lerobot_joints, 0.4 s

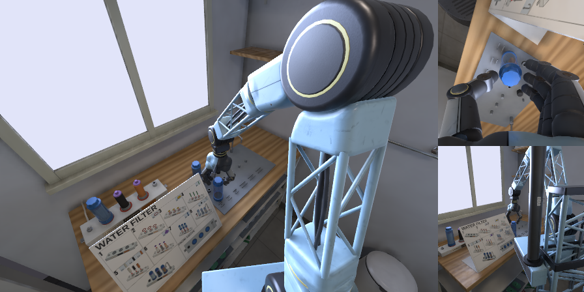R joints -2 16 16 125 -3 38 -46, 546 146 983, 1 4 -100, 41 91 4, 52, tips 0 -39 176, 30 36 178, 0 37 178, -30 36 177. Torso joints 475. Base. Camera 25 195 1636, 76 -8 -64, -10 -99 0
{"j1.pos": -1.5, "j2.pos": 15.6, "j3.pos": 15.8, "j4.pos": 125.0, "j5.pos": -3.4, "j6.pos": 38.5, "j7.pos": -46.1, "grip.pos": 34, "thumb_x.pos": 0.0, "thumb_y.pos": -39.0, "thumb_z.pos": 175.6, "index_x.pos": 30.3, "index_y.pos": 36.4, "index_z.pos": 177.6, "middle_x.pos": 0.0, "middle_y.pos": 36.8, "middle_z.pos": 178.0, "ring_x.pos": -30.3, "ring_y.pos": 36.0, "ring_z.pos": 177.5, "t1.pos": 474.9, "forward.pos": 0.0, "left.pos": 0.0, "turn_left.pos": 0.0}

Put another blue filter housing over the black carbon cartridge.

{"j1.pos": -1.5, "j2.pos": 15.6, "j3.pos": 15.9, "j4.pos": 125.0, "j5.pos": -3.4, "j6.pos": 38.5, "j7.pos": -46.1, "grip.pos": 18, "thumb_x.pos": 0.0, "thumb_y.pos": -24.9, "thumb_z.pos": 175.7, "index_x.pos": 30.3, "index_y.pos": 23.2, "index_z.pos": 177.6, "middle_x.pos": 0.0, "middle_y.pos": 23.4, "middle_z.pos": 178.0, "ring_x.pos": -30.3, "ring_y.pos": 23.3, "ring_z.pos": 177.4, "t1.pos": 474.9, "forward.pos": 0.0, "left.pos": 0.0, "turn_left.pos": 0.0}
